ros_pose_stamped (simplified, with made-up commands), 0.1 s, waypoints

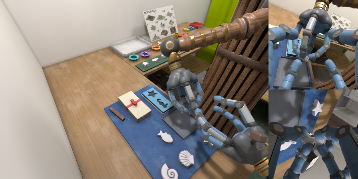R 530 40 952, 15 71 -69, 47 56 68, 36, tips 0 -30 179, 18 -3 175, -1 26 178, -17 3 177. L 549 114 1024, -21 -98 0, -33 7 94, 88, tips 0 53 179, 54 0 179, 0 -54 179, -54 0 179. Base. Camera 934 208 1418, -41 -61 -68, -81 58 -3
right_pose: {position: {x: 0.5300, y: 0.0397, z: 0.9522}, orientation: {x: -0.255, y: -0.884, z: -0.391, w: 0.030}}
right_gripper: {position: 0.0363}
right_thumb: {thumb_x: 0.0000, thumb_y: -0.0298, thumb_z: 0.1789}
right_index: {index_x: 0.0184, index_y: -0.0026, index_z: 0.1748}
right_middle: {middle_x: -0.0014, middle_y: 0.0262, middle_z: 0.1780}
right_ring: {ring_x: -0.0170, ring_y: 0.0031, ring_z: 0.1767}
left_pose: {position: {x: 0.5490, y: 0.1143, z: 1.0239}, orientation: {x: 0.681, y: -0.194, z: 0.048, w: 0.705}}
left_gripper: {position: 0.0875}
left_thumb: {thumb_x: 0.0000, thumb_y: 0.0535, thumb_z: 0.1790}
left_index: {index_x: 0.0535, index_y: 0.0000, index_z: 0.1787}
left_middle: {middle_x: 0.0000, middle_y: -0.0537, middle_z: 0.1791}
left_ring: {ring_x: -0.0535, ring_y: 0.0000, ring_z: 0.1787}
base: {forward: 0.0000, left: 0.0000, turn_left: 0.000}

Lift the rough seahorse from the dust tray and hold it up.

right_pose: {position: {x: 0.5303, y: 0.0408, z: 0.9609}, orientation: {x: -0.250, y: -0.866, z: -0.432, w: 0.035}}
right_gripper: {position: 0.0224}
right_thumb: {thumb_x: 0.0000, thumb_y: -0.0174, thumb_z: 0.1731}
right_index: {index_x: 0.0154, index_y: 0.0053, index_z: 0.1731}
right_middle: {middle_x: 0.0009, middle_y: 0.0113, middle_z: 0.1703}
right_ring: {ring_x: -0.0062, ring_y: -0.0079, ring_z: 0.1707}
left_pose: {position: {x: 0.5478, y: 0.1097, z: 1.0242}, orientation: {x: 0.680, y: -0.192, z: 0.051, w: 0.705}}
left_gripper: {position: 0.0878}
left_thumb: {thumb_x: 0.0000, thumb_y: 0.0541, thumb_z: 0.1780}
left_index: {index_x: 0.0529, index_y: 0.0000, index_z: 0.1785}
left_middle: {middle_x: 0.0000, middle_y: -0.0542, middle_z: 0.1788}
left_ring: {ring_x: -0.0529, ring_y: 0.0000, ring_z: 0.1785}
base: {forward: 0.0001, left: 0.0005, turn_left: 0.000}
